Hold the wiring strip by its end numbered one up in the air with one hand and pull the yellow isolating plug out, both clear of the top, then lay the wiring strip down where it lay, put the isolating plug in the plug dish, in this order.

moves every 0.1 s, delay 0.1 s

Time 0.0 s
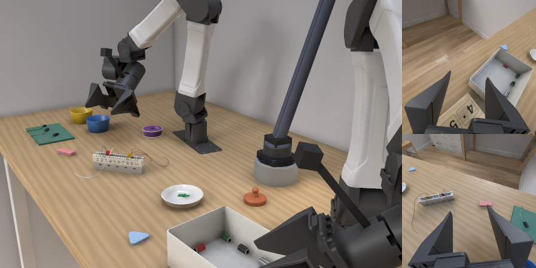C520 R434578514462557427408481534075 L513579355420558517523503597075

hold
R500500498501497499500 L497499502498503498500
R500501496504491498496 L493498504496508495500
R500502492508481497500 L486496508490516491500
R501504487512471496490 L478494512484524486500
R502505483516463496500 L472492516479531484500
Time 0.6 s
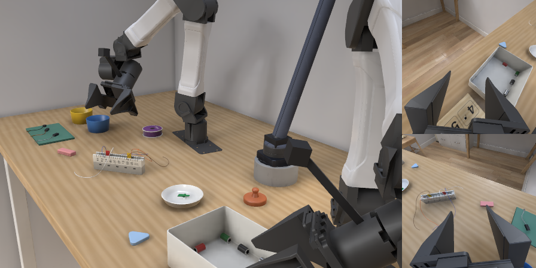C520 R434579513469561427405482525071 L511579356425562522532505595075

R503505482518459497490 L469490518476534483491
R503505483519457500500 L467490519474535484500
R502505483519456501490 L465491519473535486485
R502504483518456503500 L464493521472535488500
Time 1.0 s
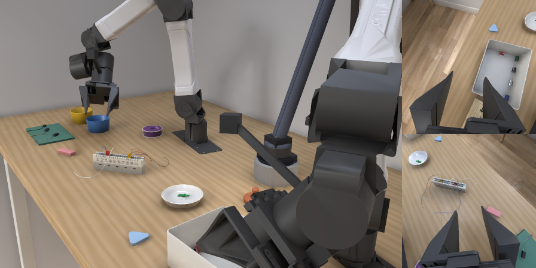C520 R434580507502575434404485479051 L501576362449581528567518572066

R501504483518457505494 L462494522471535490493
R500509479516457506500 L460495525471535492500
R497518471514457506500 L456495529470535495492
R495527464511459503500 L454496535470535497500
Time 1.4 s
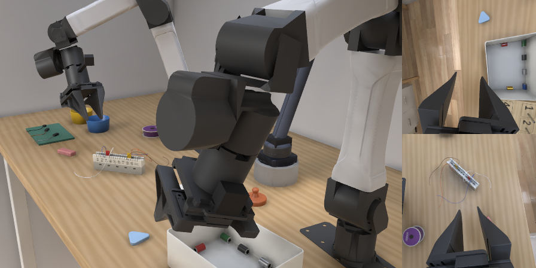C520 R434582501525588459427489432035 L489574369470594515592524530051

R495533460509463500500 L454496541470535498492
R496530464507471499500 L455495547470534499500
R498523472505479499500 L457495552470532501493
R499514483504487499500 L461494557471531504500
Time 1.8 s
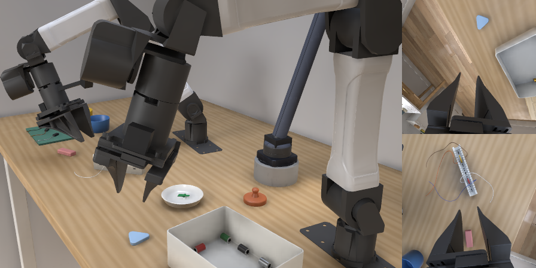C520 R432592488535592483463497407035 L474573382475597492595523481035

L467493562472529506494
L474492567474527507500
L481491569476525507500
R501501500 L487490569477523508500
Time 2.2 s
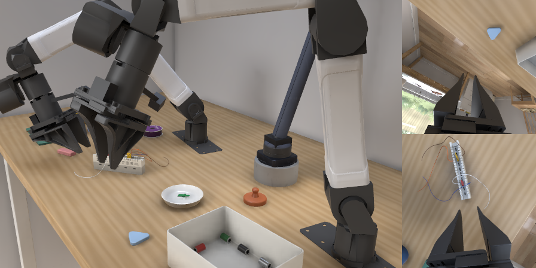C520 R431595484537592489473500404035 L462571402463589472580515443022

L491489570478522509500
L494488571479521510500
L497488571481521511500
L499489570482520511500
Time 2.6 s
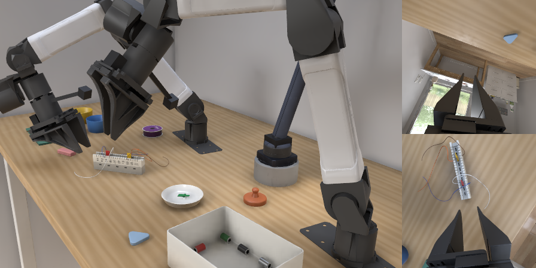C520 R431595484537592489473500404035 L458567426446575462561504421022

L500489569482519512500
L500491559485515510500
L501493545489511508500
L501496529493507505500
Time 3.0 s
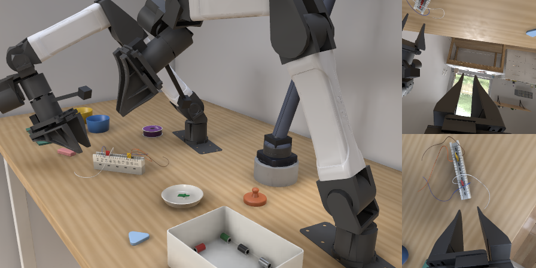C520 R431595484537592489473500404035 L458563448428559463542494410022

hold
L499499506498501501500
hold
hold
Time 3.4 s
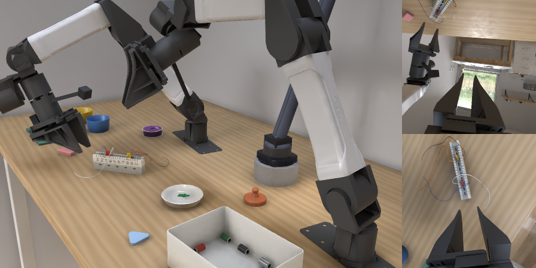C520 R431595484537592489473500404035 L458562456424554464537490408022

R501502500
R503503500500499497500
R507506499499499496500
R513510497497499493500
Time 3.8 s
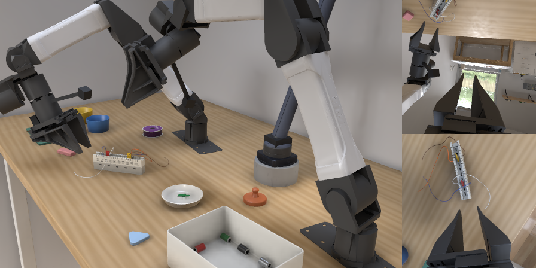C520 R432596484538592490474500403035 L458562456424554464537491408022

R518514497496500491500
R520517497496499489500
R520517496495499490500
R515514496496499492500
